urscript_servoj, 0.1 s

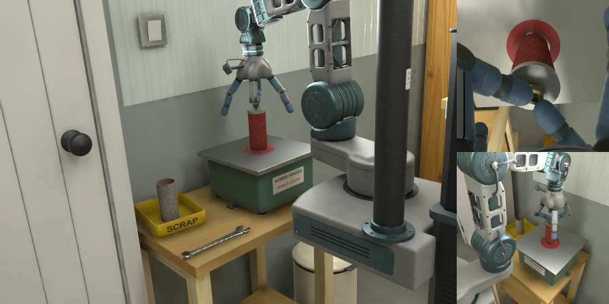R joints 15 -10 -5 114 0 71 44, 516 -65 274, 0 0 -100, 66 -75 0, 8, tips 0 -13 128, 97 0 156, 0 14 127, -98 0 156. Torso joints 541. Camera -452 820 566, 75 -59 -30, -64 -77 -8
servoj([0.2584, -0.1820, -0.0817, 1.9911, 0.0016, 1.2334, 0.7678])
rq_move(242)
set_thumb([0.000, -0.013, 0.128])
set_index([0.097, 0.000, 0.156])
set_middle([0.000, 0.014, 0.127])
set_ring([-0.098, 0.000, 0.156])
set_torso([0.541])

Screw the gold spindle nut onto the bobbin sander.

servoj([0.1834, -0.0590, -0.0871, 2.0003, -0.0003, 1.2296, 1.2014])
rq_move(255)
set_thumb([0.000, -0.009, 0.125])
set_index([0.098, 0.000, 0.156])
set_middle([0.000, 0.008, 0.122])
